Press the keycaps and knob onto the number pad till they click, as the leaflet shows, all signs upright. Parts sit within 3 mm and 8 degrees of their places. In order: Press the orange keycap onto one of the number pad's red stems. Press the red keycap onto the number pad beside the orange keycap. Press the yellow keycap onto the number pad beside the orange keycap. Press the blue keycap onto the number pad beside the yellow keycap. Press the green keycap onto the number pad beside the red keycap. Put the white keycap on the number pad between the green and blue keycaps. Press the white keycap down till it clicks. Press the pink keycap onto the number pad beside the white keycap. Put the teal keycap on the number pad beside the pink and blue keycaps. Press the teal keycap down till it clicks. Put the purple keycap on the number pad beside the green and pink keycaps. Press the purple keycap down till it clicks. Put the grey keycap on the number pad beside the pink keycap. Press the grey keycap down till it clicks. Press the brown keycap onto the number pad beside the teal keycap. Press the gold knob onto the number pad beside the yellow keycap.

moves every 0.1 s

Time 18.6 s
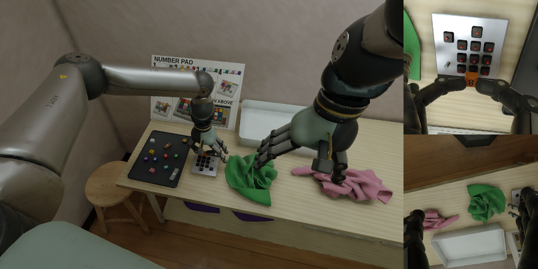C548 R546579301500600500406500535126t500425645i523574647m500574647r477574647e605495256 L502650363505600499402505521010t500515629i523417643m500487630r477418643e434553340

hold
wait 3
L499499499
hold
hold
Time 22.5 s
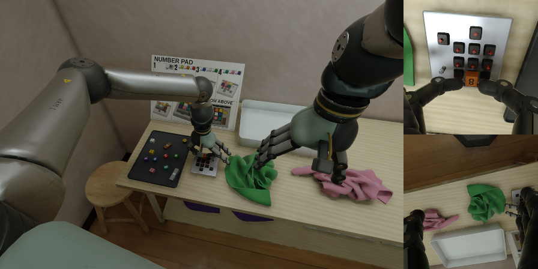C548 R546579301500600500406500535126t500425645i523574647m500574647r477574647e605495256 L502654364505600499402505521018t500518628i523400632m500483631r477403633e434555340

L495490499500503500500r500495496
L488483500500506500500i500498498
L474482501499513499500i500496496
L459485501499520498500i500496496
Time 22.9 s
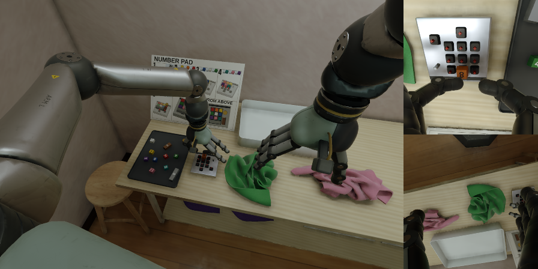C548 R546579301500600500406500535126t500425645i523574647m500574647r477574647e605495256 L495648364506600498406506532018t500519629i523401632m500483631r477398629e428552339

L445491502499527497500
L438496503498531497500
L444504503498529498500e465495487
L453510502498525498500e477497489
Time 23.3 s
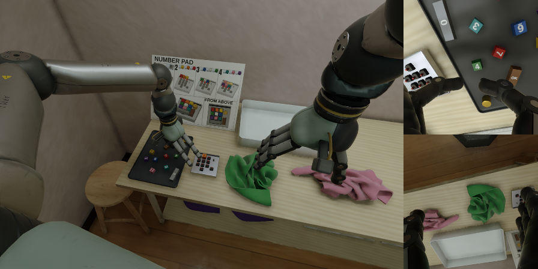C548 R546579301500600500406500535126t500425645i523574647m500574647r477574647e606495256 L471647365508599493428511568018t500519629i523401632m500483631r477398629e409549332

L471514501499516499500
L485515500500508500500
L494510499500504501500
hold
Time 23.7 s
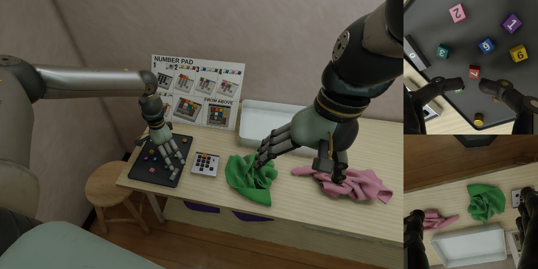C548 R546579301500600500406500535126t500425645i523574647m500574647r477574647e605495256 L462653366508599490440512579018t500519629i523401632m500483631r477398629e405550330

L500499499500500500500
hold
hold
L501503498
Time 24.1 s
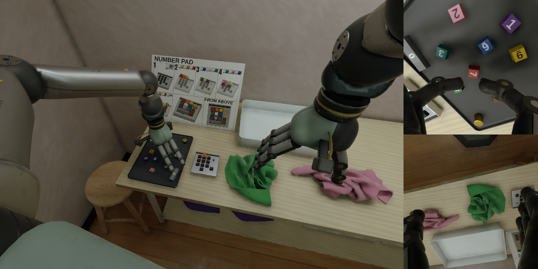C548 R546579301500600500406500535126t500425645i523574647m500574647r477574647e605495256 L462653366508599490441512579018t500519629i523401632m500483631r477398629e405550331

L501507498500499500500
L500509499
L500510499
L501508499
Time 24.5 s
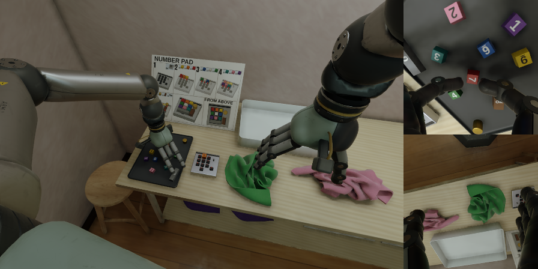C548 R546579301500600500406500535126t500425645i523574647m500574647r477574647e605495256 L462657366508599490440513579018t500519629i523401632m500483631r477398629e406552331

L501505499
hold
hold
Lt500498500i500497497m500502500
Lt500495500m500505500
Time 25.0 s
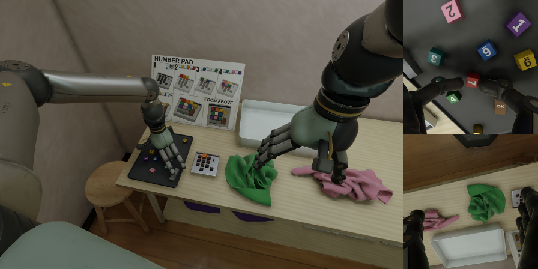C548 R546579301500600500406500535126t500425645i523574647m500574647r477574647e605495256 L462659366508599490440512579016t500518629i523401632m500484631r477398629e406553331

Lt500495500m500505500
Lt500496500m500505500
Lt500496500m500505500
Lt500500499m500503498
Lt500498497i500499499m500506496r500505504
